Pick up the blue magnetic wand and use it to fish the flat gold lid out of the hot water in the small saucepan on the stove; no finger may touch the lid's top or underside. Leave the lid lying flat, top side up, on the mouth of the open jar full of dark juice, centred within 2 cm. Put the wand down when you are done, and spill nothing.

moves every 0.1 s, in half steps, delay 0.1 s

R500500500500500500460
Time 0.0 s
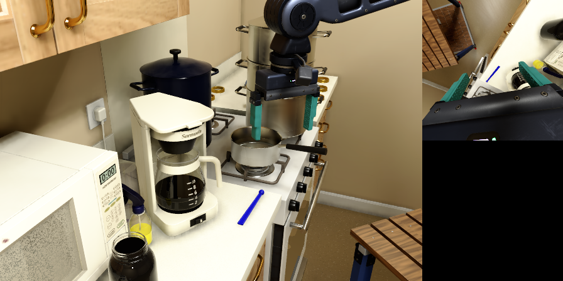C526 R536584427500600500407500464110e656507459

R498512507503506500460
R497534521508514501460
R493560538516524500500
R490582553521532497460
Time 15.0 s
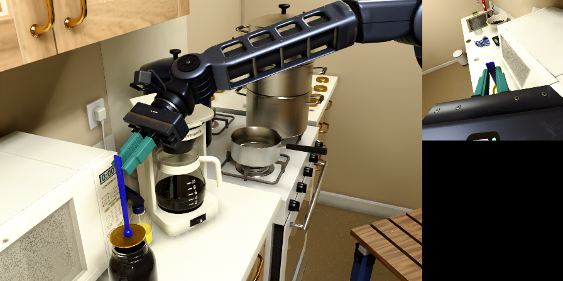C526 R460585394448547429419500559015e611533461

R501528504
R501532504
R500524503
R502514499
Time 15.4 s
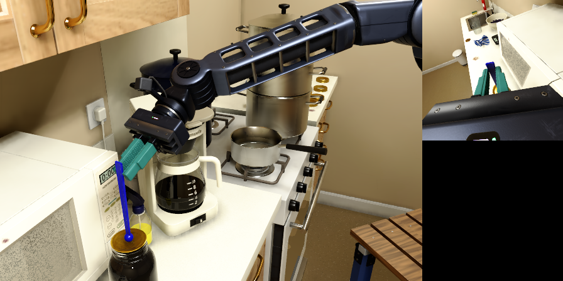C526 R460589394447547429419500559015e611533462

hold
R497502497503500497500
R494502492508500494500
R487502485515500490500
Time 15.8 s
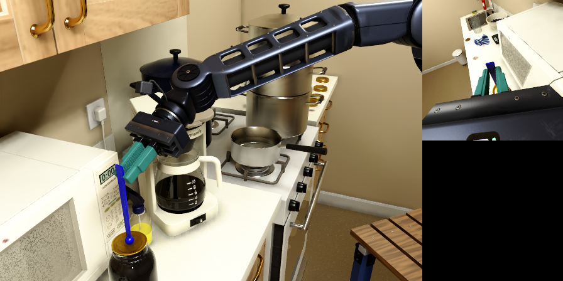C526 R460590394448547429419500559015e610534462

R485502476518500487500
R480502473523500483500
R477504470524500482500
R478504471523500483500
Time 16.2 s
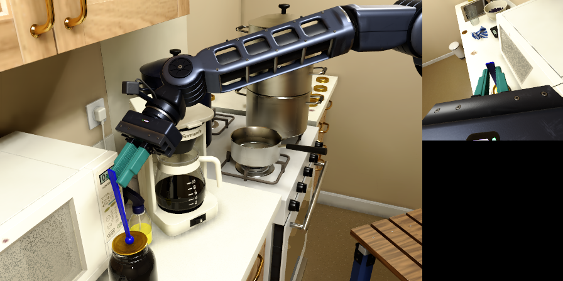C526 R458590391452558434419500559015e608537455

R482500476518500487500
R487492482513500491500
R491480487510500494500
R495460491509500495500
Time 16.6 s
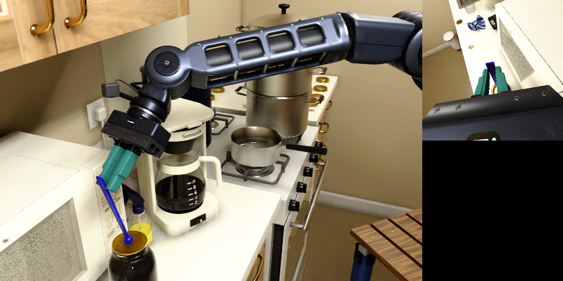C526 R455590387457568441419500559015e603543446

R495450494
R497458497503502497500
hold
hold
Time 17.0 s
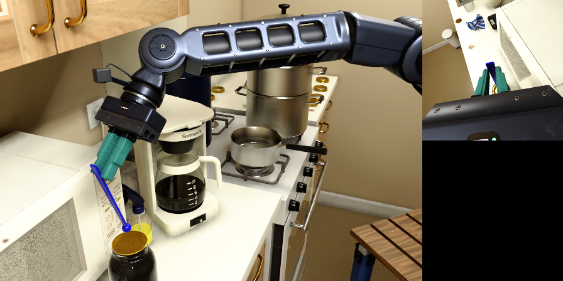C526 R454583386458571443419499559015e602546444

R500496500
hold
hold
hold
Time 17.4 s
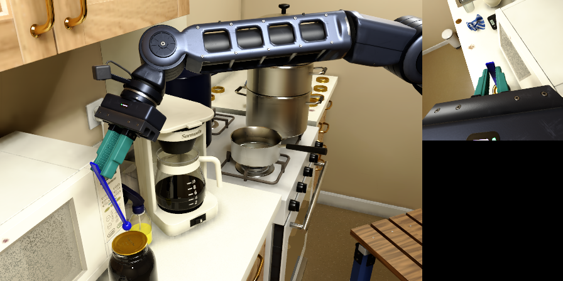C526 R454583386458571443420500559015e602546443

R518502521509498495500
R538504544518496490500
R562510573529496481500
R578520591537496476500
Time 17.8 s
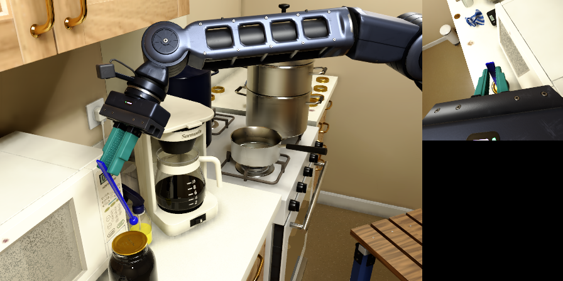C526 R458583390460575447419499558015e603544444

R590534602542496472500
R595548606543496474500e549456490
R597566602542496472500
R594582596540494473500
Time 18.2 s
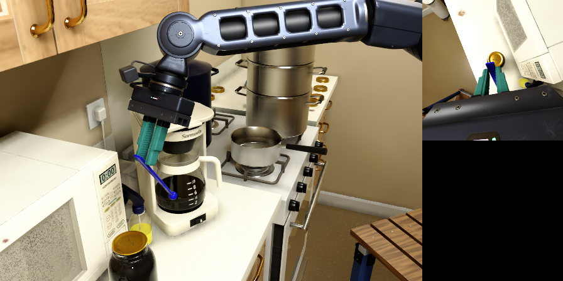C526 R471589406473589464417497556015e610537444

R590592591539496475500
R589598587537494476500
R588598585537496476500
R588600585537496476500
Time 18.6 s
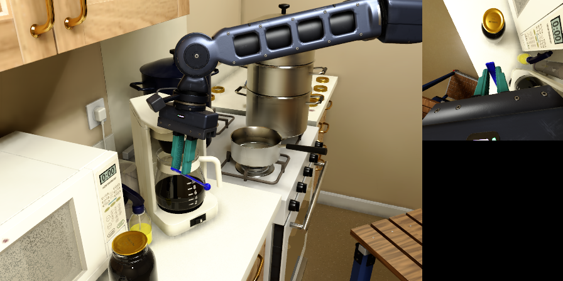C526 R486603420486598483416497553015e617531442

R588598585537496476500
R588600585536496477500
R587600584536496477500
R587598584536496477500
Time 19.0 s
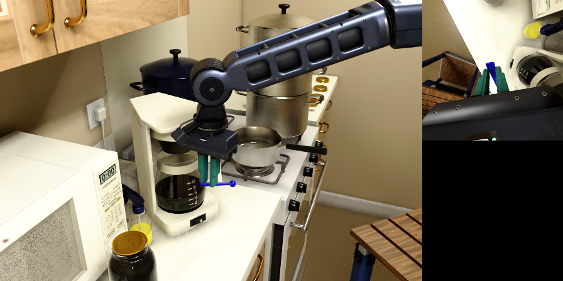C526 R500619434498600503414497551015e621529440

R587596584537496476500e506506466
R585596585537496476500e501510465
R585596585536496477500e497516463
R584598583536496477500
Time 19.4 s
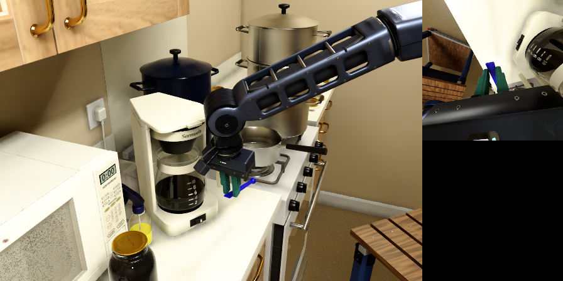C526 R513635448510597522413498549015e623529435

R574602584534496479500
R556606581530496480500
R523606570524496485500
R493600553515498490500
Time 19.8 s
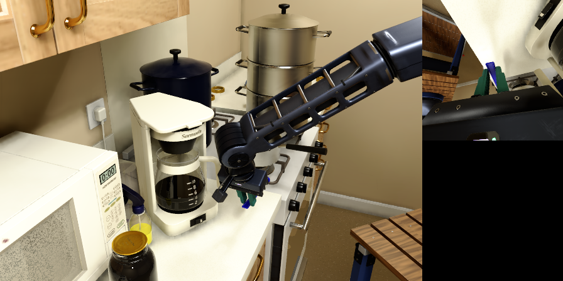C526 R525651461520589540411500547015e621533430

R479584534
R478568521
R487546509
R495530504
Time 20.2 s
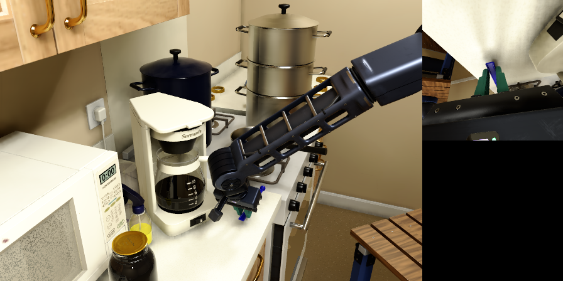C526 R522665467523587544411500546015e611542427

R500516500
R500508500
hold
hold
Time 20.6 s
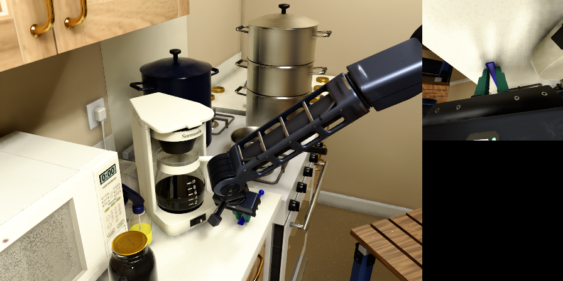C526 R522668467523587544411500546015e609544427

hold
R500498500500500500530
hold
hold
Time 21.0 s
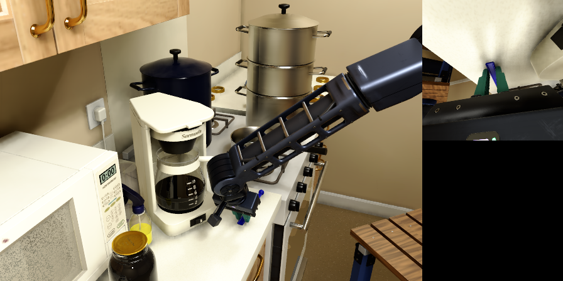C526 R522668467523587544411500546015e609544427

R500500500
hold
hold
R500496500
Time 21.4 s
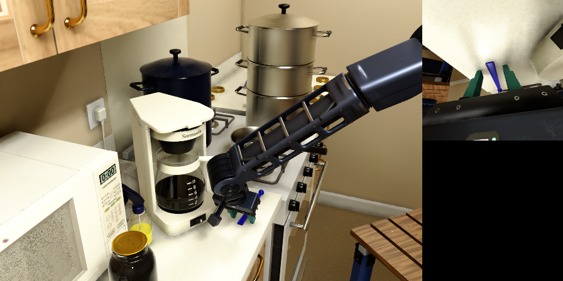C526 R522667467523587544411500546045e609544427

R504476499
R509450495
R527424488
R544410481
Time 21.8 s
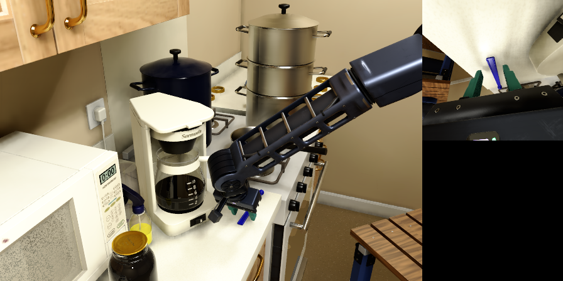C526 R522663467523587544411500546045e611543427

R560404475
R563410473
R559422474
R548436480
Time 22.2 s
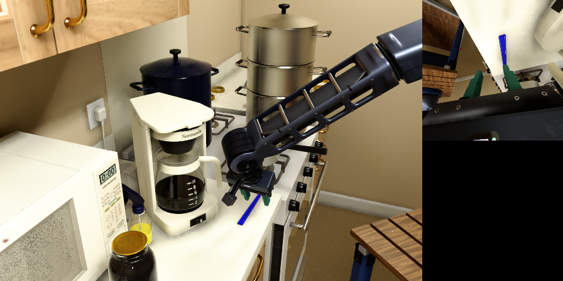C526 R531648463523587544411500546045e622532428

R535452483
R525466489
hold
R506490498
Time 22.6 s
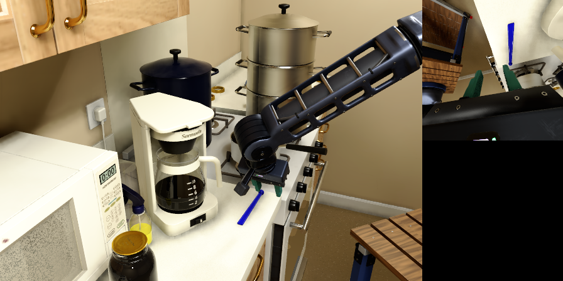C526 R537641460523587544411500546045e631526430

hold
hold
R500500500
hold
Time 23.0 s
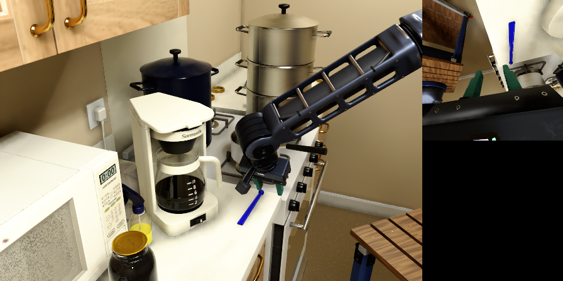C526 R538640460523587544411500546045e632525430

hold
hold
hold
hold
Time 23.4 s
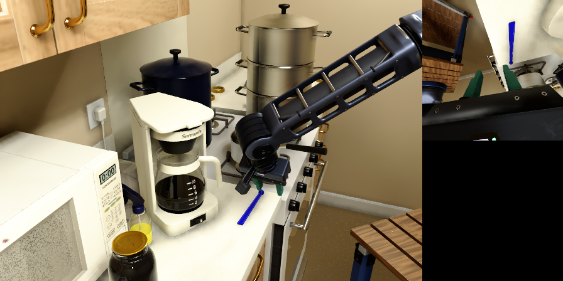C526 R538640460523587544411500546045e632525430

hold
hold
hold
hold
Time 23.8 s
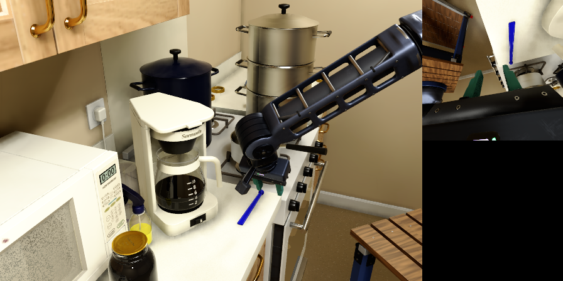C526 R538640460523587544411500546045e632525430

hold
hold
hold
hold
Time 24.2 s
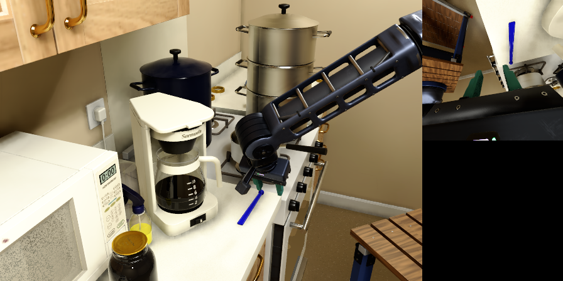C526 R538640460523587544411500546045e632525430

done
